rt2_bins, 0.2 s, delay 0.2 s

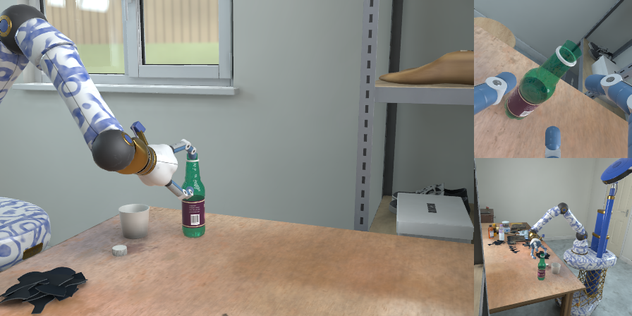R 535 174 920, 4 93 -36, 99 0 10, 76, tips 0 -50 147, 39 23 147, -37 21 147. Camera 1057 -810 1174, -36 91 -20, 93 37 0

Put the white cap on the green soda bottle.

0 111 124 113 101 111 154 155 128 126 127 123 126 127 132 125 127
